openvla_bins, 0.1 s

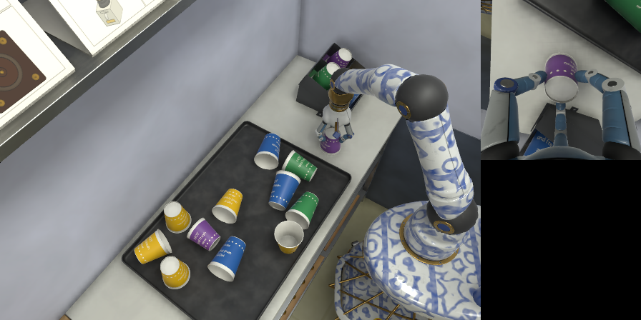R 312 -86 1289, 8 55 83, -77 -50 40, 51, tips 0 -33 146, 29 16 146, -29 16 146. Base. Camera 1111, -7 -56 -83

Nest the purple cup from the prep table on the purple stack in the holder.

128 123 121 128 128 128 64 128 128 128 128 128 128 127 128 128 128 128 128
